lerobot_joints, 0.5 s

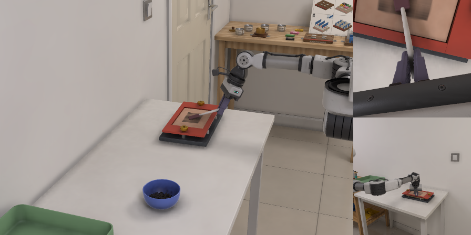R joints 94 95 -91 92 108 -67 -32, 690 -366 72, 37 19 -91, 47 -89 0, 8. Torso joints 571. Base. Camera 276 1358 825, 30 -86 -41, -95 -33 0
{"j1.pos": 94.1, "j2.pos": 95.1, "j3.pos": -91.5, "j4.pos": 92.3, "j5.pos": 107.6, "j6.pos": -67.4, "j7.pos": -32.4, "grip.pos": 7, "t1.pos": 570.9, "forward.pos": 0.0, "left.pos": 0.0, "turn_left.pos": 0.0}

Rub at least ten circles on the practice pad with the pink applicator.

{"j1.pos": 91.5, "j2.pos": 95.4, "j3.pos": -91.9, "j4.pos": 83.7, "j5.pos": 109.0, "j6.pos": -70.1, "j7.pos": -38.2, "grip.pos": 0, "t1.pos": 569.9, "forward.pos": -0.1, "left.pos": 0.0, "turn_left.pos": 0.0}
